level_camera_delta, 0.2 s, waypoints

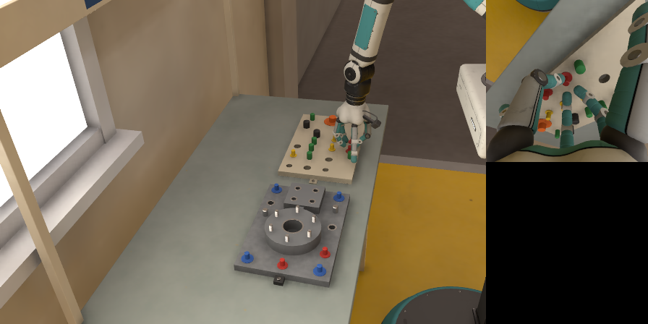R 274 888 1379, -6 100 3, -92 -7 39, 24, tips 0 -20 147, 112 -36 129, 12 17 146, -12 16 147, -111 -36 131. Base. Camera 942, -5 56 83, 100 8 0

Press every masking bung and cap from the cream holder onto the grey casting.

R500513500500500500491t500505500i500500500m497496500r504495499l497499497 B500500500
